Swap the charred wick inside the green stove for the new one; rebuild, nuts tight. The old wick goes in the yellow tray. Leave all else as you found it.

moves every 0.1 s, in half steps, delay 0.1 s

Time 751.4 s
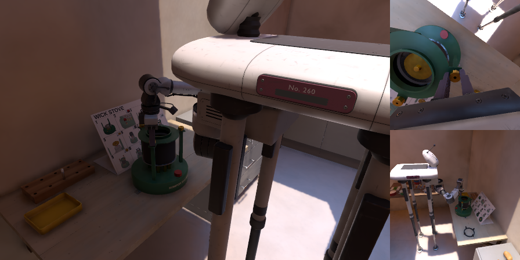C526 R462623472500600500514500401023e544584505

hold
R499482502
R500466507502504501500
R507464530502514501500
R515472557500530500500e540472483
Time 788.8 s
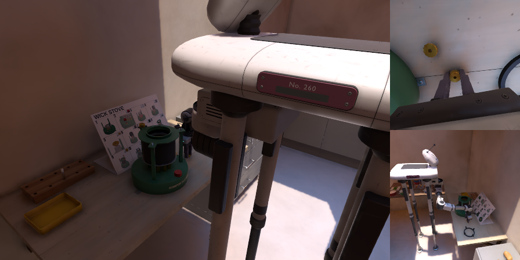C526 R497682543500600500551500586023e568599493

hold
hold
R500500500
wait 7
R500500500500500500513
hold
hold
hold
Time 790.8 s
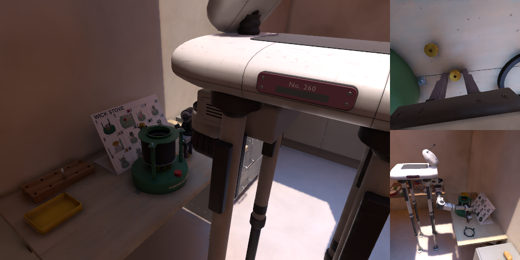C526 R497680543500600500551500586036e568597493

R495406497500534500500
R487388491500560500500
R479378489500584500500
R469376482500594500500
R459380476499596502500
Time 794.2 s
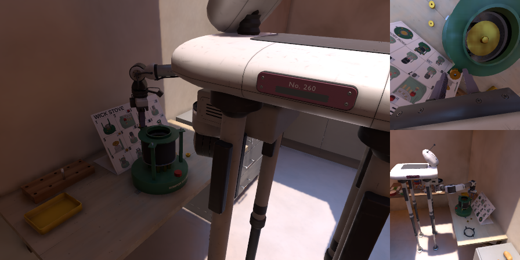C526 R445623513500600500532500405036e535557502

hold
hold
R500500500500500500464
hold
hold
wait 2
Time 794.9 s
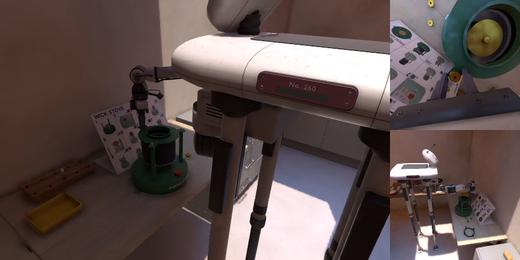C526 R445625512500600500532500405026e535558502

hold
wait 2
R500500500500452500500
R500500500500402500500
R500500500500380500500
R500500500501380498500e502536511
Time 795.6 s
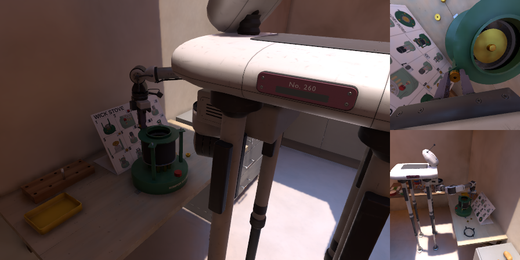C526 R445625512500600500561500421023e535561503

R500500500501380498500
R500500500500378500500
R500500500500378500500
R500500500500378500500
R502500501501378498500
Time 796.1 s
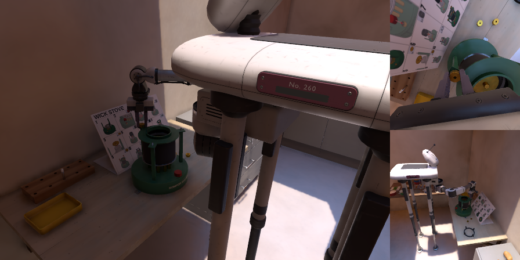C526 R445625512500600500598500518023e535569505

R502500501501378498500
R502500501501380498500
R502500501501380498500
R502500501501378498500
R502500501501378498500e497524505
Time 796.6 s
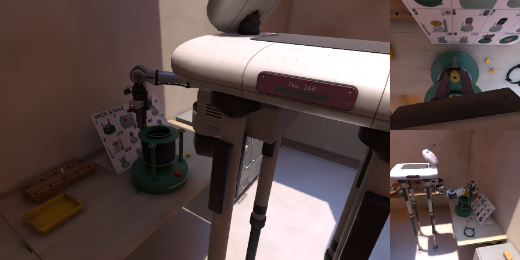C526 R445625512500600500529500596023e535574506

R502500501501380498500
R502500501501380498500
R502500501501378498500
R502500501503378499500
R502500501503378499500
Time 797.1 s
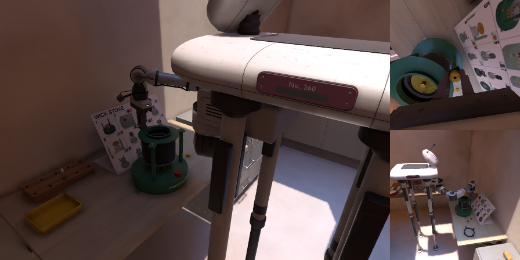C526 R445625512500600499428500570023e534579507

R502500501503378499500e501484498
R502500501501378498500
R502500501501380498500
R502500501501380498500
R502500501501378498500
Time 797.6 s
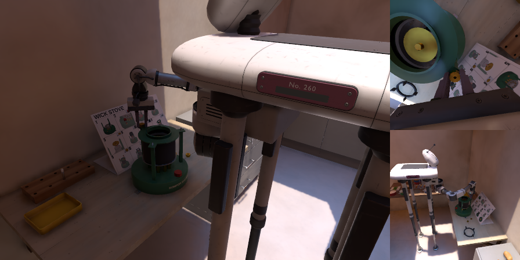C526 R445625512500600500405500468023e534580507

R502500501501378498500
R502500501503386499510
R502500501503428499509
R502500501501472498500
hold
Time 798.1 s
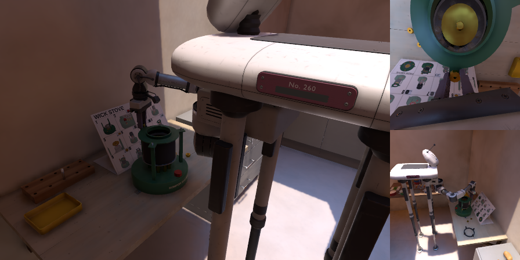C526 R445625512499600500472500404023e534583508

hold
hold
R498500499
hold
hold
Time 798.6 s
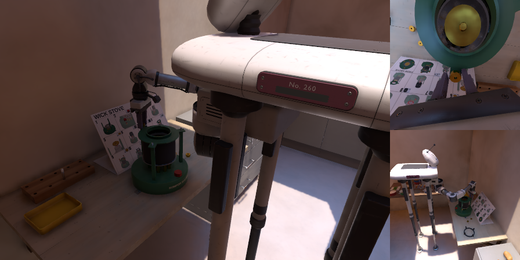C526 R445625513500600500474500403032e534582508

hold
R500500500500550500500
R500500500500600500500
R500500500499622502500
R500500500501624503500
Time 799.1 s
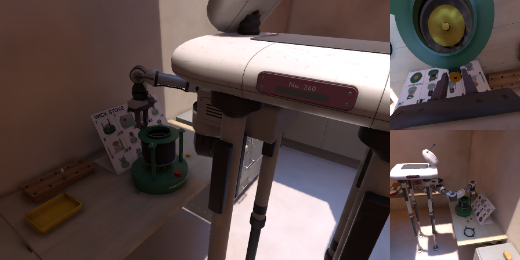C526 R445625512501600500434500425032e534581508

R500500500500624500500
R500500500500624500500
R500500500499624502500
R500498500499624502500
R500500500499624502500
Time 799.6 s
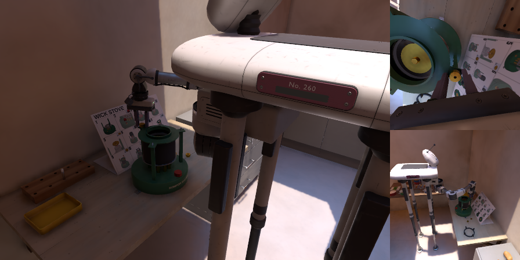C526 R445625512500600500404500526032e535576507

R500500500500626500500
R500500500500626500500
R500500500500624500500e502484497
R500500500502624501500
R500500500501624503500
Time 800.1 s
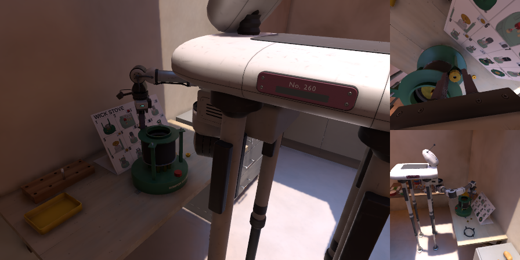C526 R445625512500600500482500598032e535571506

R500498500499624502500
R500500500499624502500
R500500500500624500500
R500500500500624500500
R500500500500624500500
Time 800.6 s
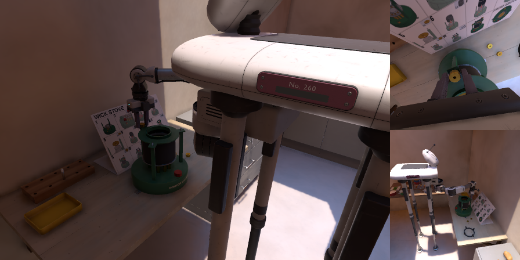C526 R445625513500600500581500558032e535564504

R500500500499624502500e499480494
R500500500499624502500e502504501
R500500500500626500500
R500500500500626500500e499504502
R500498500500616500468e501508503
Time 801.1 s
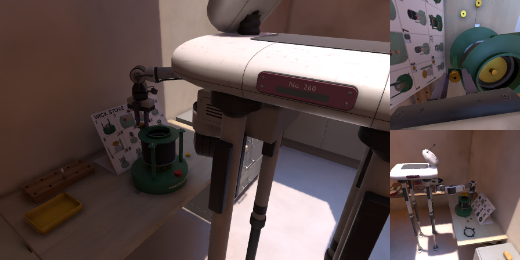C526 R445625513500600500588500452032e535560503

R500500500500574500500
R500500500500528500500
hold
hold
hold
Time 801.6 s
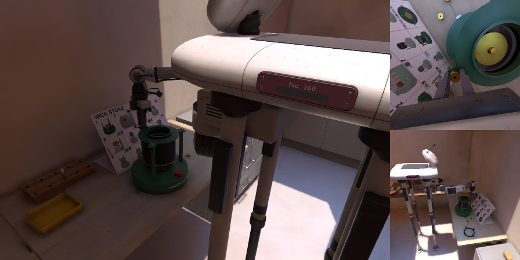C526 R445625513500600500559500419023e535560503

R500500500500492500500
R500500500500450500500
R500500500500404500500
R500500500500382500500
R500500500500378500500
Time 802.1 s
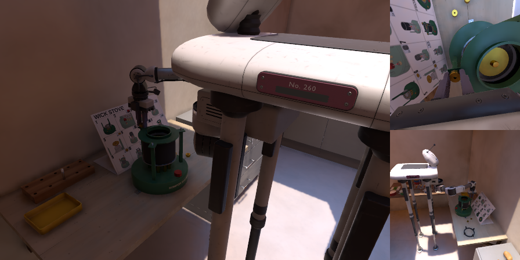C526 R445625513500600500588500453023e535563504

R500500500501376498500
R501500498501374498500e502534508
R501500498501374498500
R501500498501376498500
R503500499501376498500
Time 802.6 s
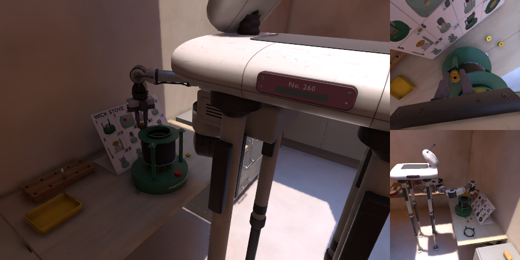C526 R445625513500600500581500559023e535571506

R503500499501376498500
R503500499501376498500
R503500499501376498500
R503500499502376497500
R502500501502374497500
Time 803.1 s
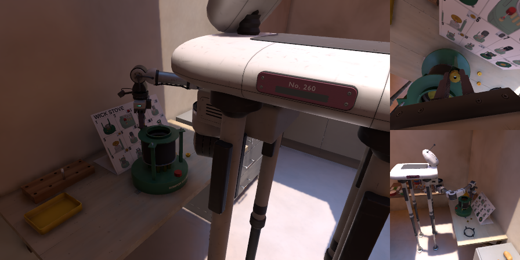C526 R445625512499600500482500598023e535576507

R502500501501374498500
R502500501501376498500
R502500501501376498500
R502500501501376498500e500490500
R502500501501376498500
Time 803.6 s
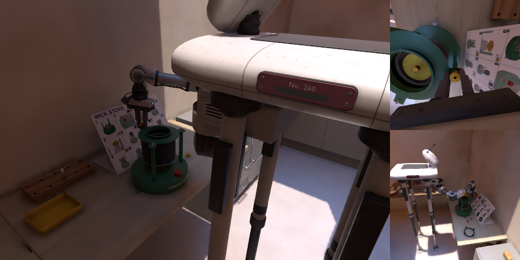C526 R445624512500600499403500526023e534580507

R502500501503384499510
R501500503503424499509
hold
hold
hold
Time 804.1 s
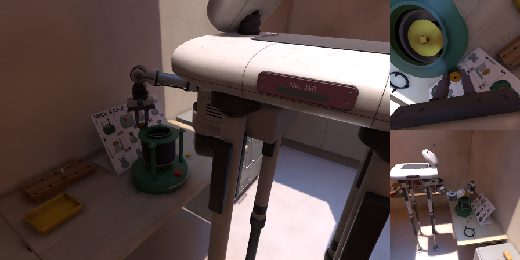C526 R445624513500600500408500460033e534580507

R500500500500500500500
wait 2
R500500500500548500500
R500500500500594500500
R500500500500614500500
R500500500499616502500
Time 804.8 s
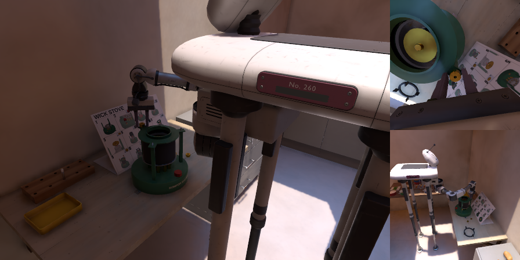C526 R445624513500600500400500492032e534578507

R500500500499618502500
R501500498499618502500
R500500500500616500500
R500500500500616500500
R500500500500616500500
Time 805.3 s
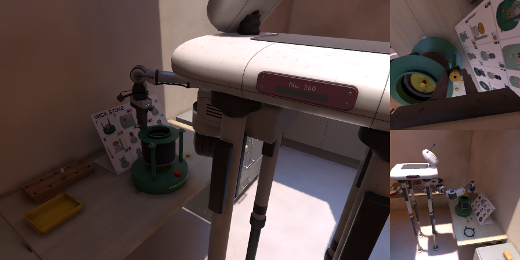C526 R445625513500600500443500582032e535573506

R500500500502618501500
R500500500501618503500
R500500500499616502500
R500500500499616502500
R500498500500616500500
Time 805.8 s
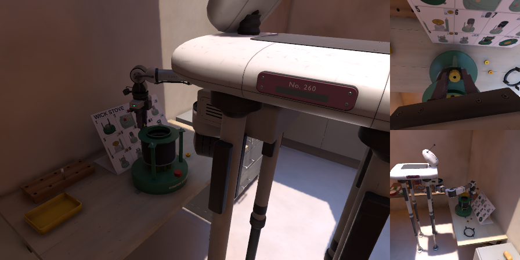C526 R445625513500600500544500590032e535567505

R500500500500616500500
R500500500500616500500
R500500500499618502500e498488496
R500500500499618502500e502504501
R500500500500616500500
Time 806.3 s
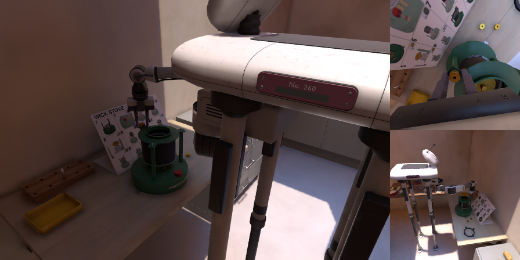C526 R445625513500600500600500506032e535560503

R500500500500616500500e498496499
R498500499500616500500e501508503
R500500500500610500468
R500500500500570500500
hold
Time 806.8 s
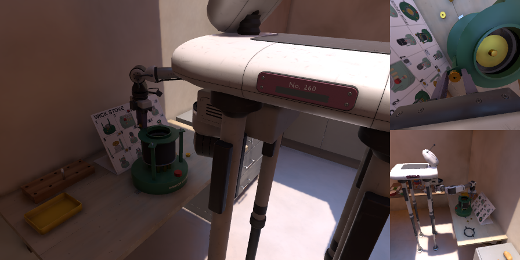C526 R445625513500600500556500417032e535560503

R500500500500504500500
R500500500500492500500
R500500500500450500500
R500500500500404500500
R500500500500380500500
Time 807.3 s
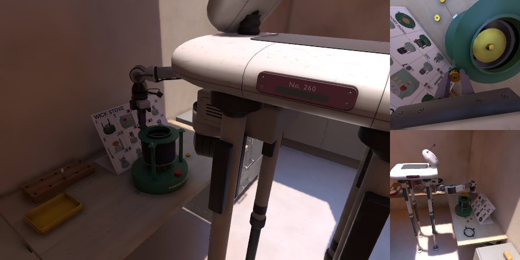C526 R445625513500600500558500418023e535560503

R500500500500376500500e502536511
R500500500501376498500
R500500500501376498500
R500500500501376498500
R502500501501376498500
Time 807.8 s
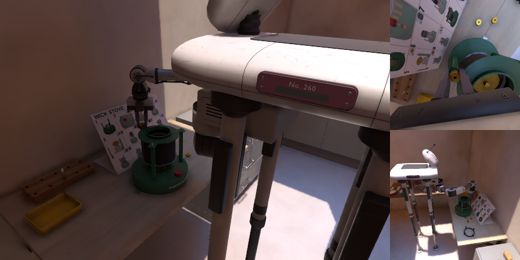C526 R445624513500600500599500515023e535568505

R502500501501376498500
R502500501501376498500
R502500501501374498500e497524505
R502500501501374498500
R502500501501376498500
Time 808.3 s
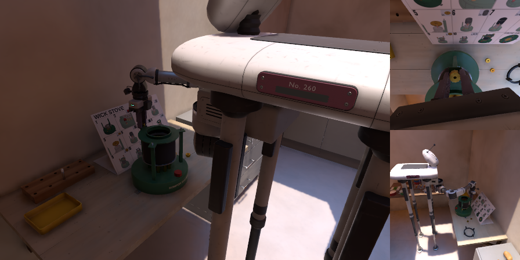C526 R445624512500600500529500596023e535574506

R502500501503376499500
R502500501503376499500
R502500501503376499500
R502500501503376499500
R502500501503376499500e500500500
